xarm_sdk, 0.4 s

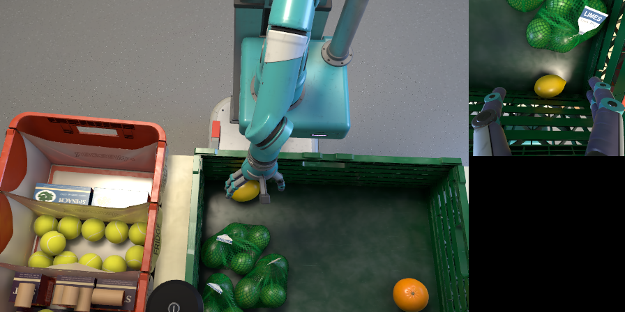R 380 -62 902, 19 -6 -98, 15 -98 9, 106, tips 0 -61 122, 10 59 124, -10 59 124. Camera 692 -106 1875, -37 0 -93, -4 100 1
arm.set_servo_cartesian([380.3, -61.6, 901.7, 174.9, -10.0, 9.6])
arm.set_gripper_position(850)
arm.move_thumb(0.0, -61.4, 122.0)
arm.move_index(9.7, 59.5, 123.6)
arm.move_middle(-9.7, 59.5, 123.6)

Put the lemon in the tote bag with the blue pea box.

arm.set_servo_cartesian([358.0, -79.8, 871.6, 178.2, 3.8, 12.0])
arm.set_gripper_position(847)
arm.move_thumb(0.0, -60.3, 122.0)
arm.move_index(9.7, 59.2, 123.5)
arm.move_middle(-9.7, 59.2, 123.4)
